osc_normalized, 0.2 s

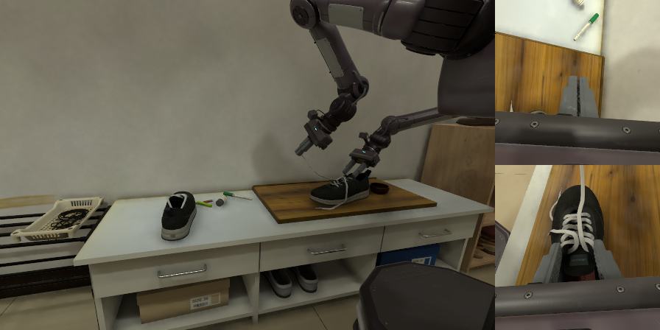R 492 33 532, -15 76 -64, 98 19 0, 41. L 456 298 640, 47 45 -76, 86 -1 52, 1. Base. Camera -330 704 808, 94 -25 -25, -25 -97 2

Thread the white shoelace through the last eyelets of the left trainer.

[0.000, 0.000, 0.000, 0.000, 0.000, 0.000, 0.27, 0.184, -0.019, -0.205, -0.175, 0.129, 0.053, 0.99, 0.000, 0.000, 0.000]
